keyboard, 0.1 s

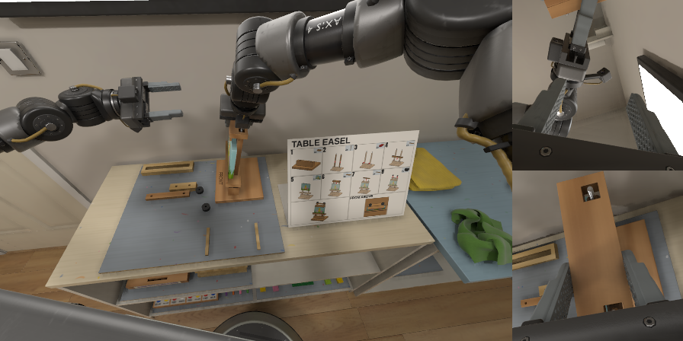R -54 329 503, -21 81 55, 98 18 11, 50. L -200 234 464, 98 1 18, -15 -50 85, 65. Camera 1380, 0 73 68, 100 0 0

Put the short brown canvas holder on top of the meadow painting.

R> a1 f2 x10
